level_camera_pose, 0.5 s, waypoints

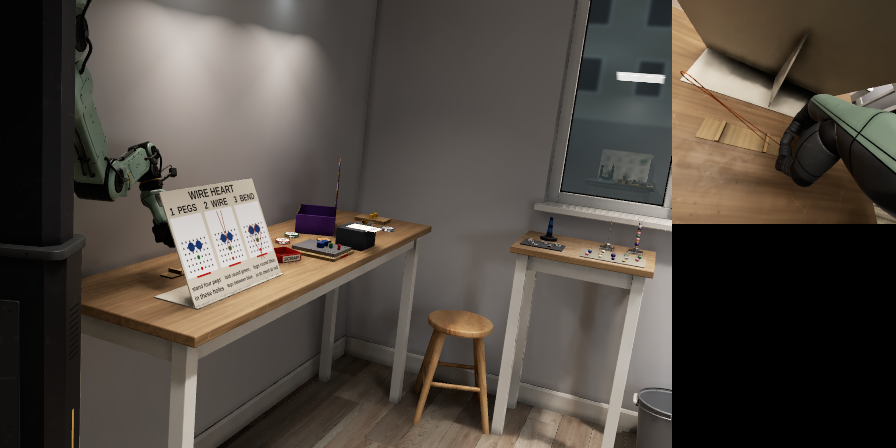R -443 495 1877, -10 97 22, 72 22 -66, 0, tips 22 49 129, 25 62 131, 8 54 76, -13 52 67. Base. Camera 581, 2 20 98, 100 -9 0
R389624719490597522572522434000t500500500i500500500m500500500r500500500 B500500500

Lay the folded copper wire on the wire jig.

R389609722489592537597517485000t503513493i503487492m500499501r500499500
